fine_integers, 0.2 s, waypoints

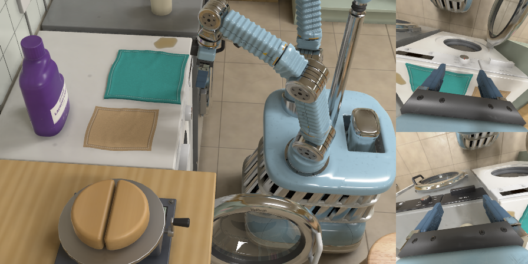R 408 -239 942, 11 0 -99, 0 100 0, 94. L 437 193 934, 15 0 -99, 1 100 0, 75. Camera 354 1436 2011, 5 -68 -73, -100 -8 0
40800,-23874,94189,35,30275,-19,9400,43706,19325,93382,124,29950,-37,7500

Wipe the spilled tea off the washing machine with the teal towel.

39495,-26882,94131,31,29233,-27,9400,44994,18187,92903,111,28299,-115,7500
